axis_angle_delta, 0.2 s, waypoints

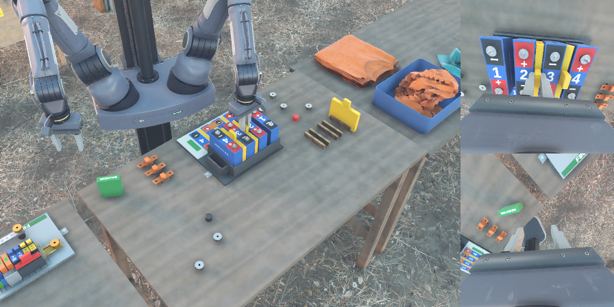R 372 -331 216, 0 0 -100, -34 -94 0, 57. L 394 250 134, 0 0 -100, 33 -94 0, 11. Base. Camera 1472 -210 1213, -65 24 -72, 35 94 0

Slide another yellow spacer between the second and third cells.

right position: 0.0 0.0 0.0
left position: 0.0 0.0 -0.1; rotation: 0.81 0.17 -0.56 0.1; gripper: 2.4
base: 0.0 0.0 0.0
